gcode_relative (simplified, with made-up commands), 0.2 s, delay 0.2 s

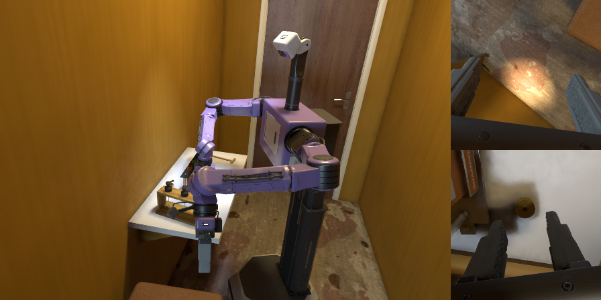R 421 -46 75, 0 0 -100, -98 19 0, 44. L 501 610 256, 6 46 -89, -7 -88 -46, 94. Base. Camera 581 1222 879, -18 -89 -43, -98 17 5

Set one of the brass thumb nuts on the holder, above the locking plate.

T1 G91 G1 X1.1 Y-0.1 Z-9.2
